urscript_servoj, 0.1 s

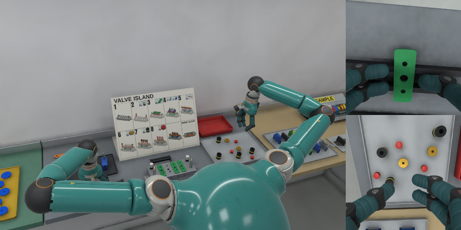R joints 117 98 -72 113 110 -98 43, 434 -335 156, 0 0 -100, 100 1 0, 22, tips 0 -20 145, 12 19 146, -12 19 147. L joints 135 114 -120 125 -84 74 126, 372 407 11, 0 0 -100, -3 100 0, 33, tips 0 26 129, 12 -24 130, -12 -24 131. Torso joints 393. Base. Camera -485 438 982, 76 -32 -57, -35 -94 7
servoj([2.0404, 1.7018, -1.2639, 1.9740, 1.9270, -1.7027, 0.7557]) # right
rq_move(211) # right
set_thumb([0.000, -0.020, 0.145]) # right
set_index([0.012, 0.019, 0.146]) # right
set_middle([-0.012, 0.019, 0.147]) # right
servoj([2.3535, 1.9849, -2.0949, 2.1867, -1.4746, 1.2938, 2.2072]) # left
rq_move(188) # left
set_thumb([0.000, 0.026, 0.129]) # left
set_index([0.012, -0.024, 0.130]) # left
set_middle([-0.012, -0.024, 0.131]) # left
set_torso([0.393])
set_base([0.000, 0.000, 0.0000])

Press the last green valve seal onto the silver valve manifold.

rq_move(210) # right
set_thumb([0.000, -0.021, 0.145]) # right
set_index([0.012, 0.020, 0.147]) # right
servoj([2.3518, 1.9840, -2.0963, 2.1866, -1.4763, 1.2911, 2.2078]) # left
rq_move(202) # left
set_thumb([0.000, 0.021, 0.129]) # left
set_index([0.012, -0.019, 0.130]) # left
set_middle([-0.012, -0.019, 0.131]) # left
